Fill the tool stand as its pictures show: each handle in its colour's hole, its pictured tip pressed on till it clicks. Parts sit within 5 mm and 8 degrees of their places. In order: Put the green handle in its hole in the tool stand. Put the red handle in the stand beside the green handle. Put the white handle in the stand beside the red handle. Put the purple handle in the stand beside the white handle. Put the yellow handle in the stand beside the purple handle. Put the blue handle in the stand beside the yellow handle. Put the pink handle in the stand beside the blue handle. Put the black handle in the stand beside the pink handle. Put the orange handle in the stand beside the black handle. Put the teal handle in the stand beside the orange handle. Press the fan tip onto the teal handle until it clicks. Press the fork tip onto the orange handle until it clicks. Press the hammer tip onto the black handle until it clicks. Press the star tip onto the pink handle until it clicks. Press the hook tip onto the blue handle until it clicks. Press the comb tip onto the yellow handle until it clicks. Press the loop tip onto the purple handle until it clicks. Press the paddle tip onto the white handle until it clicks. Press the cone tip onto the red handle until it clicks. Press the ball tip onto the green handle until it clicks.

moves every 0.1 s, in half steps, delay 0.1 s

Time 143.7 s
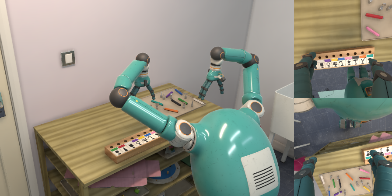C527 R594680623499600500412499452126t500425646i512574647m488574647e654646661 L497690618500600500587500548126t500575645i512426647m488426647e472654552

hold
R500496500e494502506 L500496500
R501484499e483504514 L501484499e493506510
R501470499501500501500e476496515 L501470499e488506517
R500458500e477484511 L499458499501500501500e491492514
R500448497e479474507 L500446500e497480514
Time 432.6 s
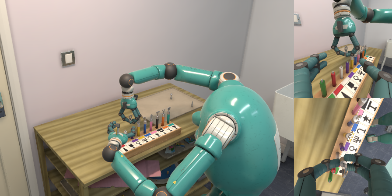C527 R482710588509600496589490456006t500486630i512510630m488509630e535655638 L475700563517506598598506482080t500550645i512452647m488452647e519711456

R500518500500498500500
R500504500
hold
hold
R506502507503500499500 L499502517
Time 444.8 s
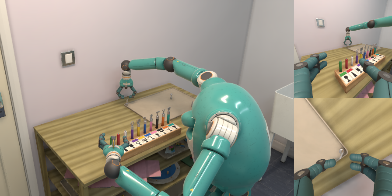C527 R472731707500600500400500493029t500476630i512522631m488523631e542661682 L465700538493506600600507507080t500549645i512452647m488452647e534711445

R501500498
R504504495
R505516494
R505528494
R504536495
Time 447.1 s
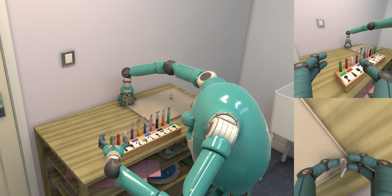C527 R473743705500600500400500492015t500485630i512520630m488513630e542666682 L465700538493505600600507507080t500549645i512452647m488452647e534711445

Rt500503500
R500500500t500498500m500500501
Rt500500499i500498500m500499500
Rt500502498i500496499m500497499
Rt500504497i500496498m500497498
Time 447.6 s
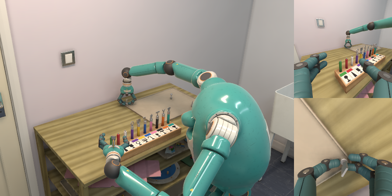C527 R473743705500600500400500492012t500486629i512519631m488511630e542666682 L465700538493505600600507507080t500549645i512452647m488452647e534711445

Rt500502499i500497499m500499499
Ri500496499m500498500
Rt500501500m500498500
hold
Rt500502499i500496498
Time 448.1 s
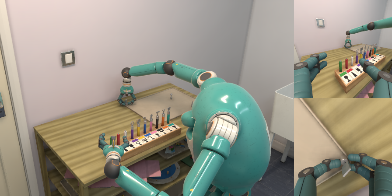C527 R473743705500600500400500492009t500488628i512518631m488509630e542666682 L465700538493505600600507507080t500549645i512452647m488452647e534711445

Rm500497498
hold
Rt500503500i500495498
Rt500503499m500497499
hold
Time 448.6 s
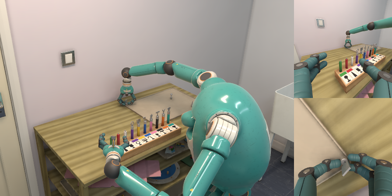C527 R473743705500600500400500492008t500488628i512518631m488509629e542666682 L465700538493505600600507507080t500549645i512452647m488452647e534711445

Ri500494498
Ri500494497
hold
hold
R503498500
R510494500
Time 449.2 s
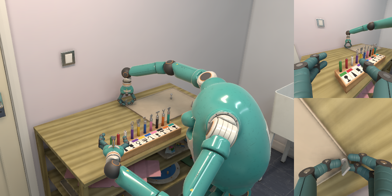C527 R473743705500600500400500492008t500488628i512518631m488508630e542666682 L465700538493505600600507507080t500549645i512452647m488452647e534711445

R533494503
R554496502t500502499i500499500e556470533
R560500501i500500501
R550502501
R530504500i500499500
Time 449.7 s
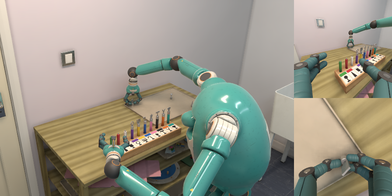C527 R486743706500600501400500492006t500489628i512516630m488508630e555660689 L465700538493505600600507507080t500549645i512452647m488452647e534711445

R510504500
R500504500
hold
hold
Rm500498500
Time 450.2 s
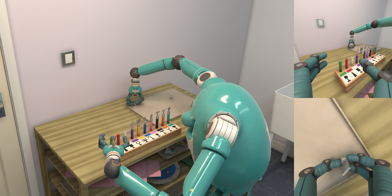C527 R487743706500600501400500492006t500489628i512515630m488508630e556660690 L465700538493505600600507507080t500549645i512452647m488452647e534711445

Rt500501500m500499500
Rt500499500i500501500m500501500
Rt500498500i500502500m500502500
Rt500496500i500504500m500504500
hold
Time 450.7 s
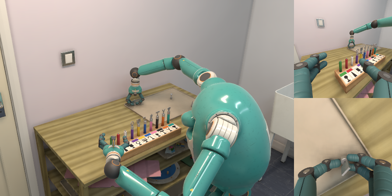C527 R487743706500600500400500492010t500486629i512517630m488510630e556660689 L465700538493506600600507507080t500549645i512452647m488452647e534711445

Rt500497500i500501500m500505500
Ri500498500m500504500
Rt500498501i500498501
hold
Rm500501501
R500504500m500501500
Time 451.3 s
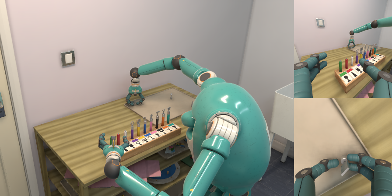C527 R487743706500600501400500492016t500483629i512517631m488515630e556660689 L465700538493506600600507507080t500549645i512452647m488452647e534711445

R500510500
R500512500m500501500
R500510500
hold
hold
hold
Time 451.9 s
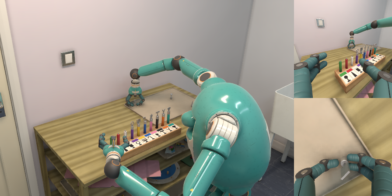C527 R487745706500600501400500492017t500483629i512517630m488516630e555661689 L465700538493505600600507507080t500549645i512452647m488452647e534711445

R497498500
R496492499
hold
R498496499
hold
hold
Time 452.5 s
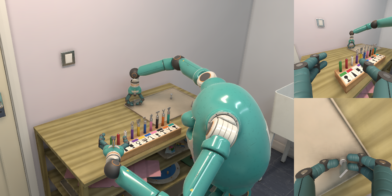C527 R486744706500600501400500492017t500482629i512517631m488516630e555661689 L465700538493505600600507507080t500549645i512452647m488452647e534711445

Rt500504500i500496500m500496500
Rt500505500i500495500m500495500
Ri500495500m500495500
Rt500504500i500496500m500496500
Rt500500499i500499499m500500499
Rt500501498i500498498m500499499
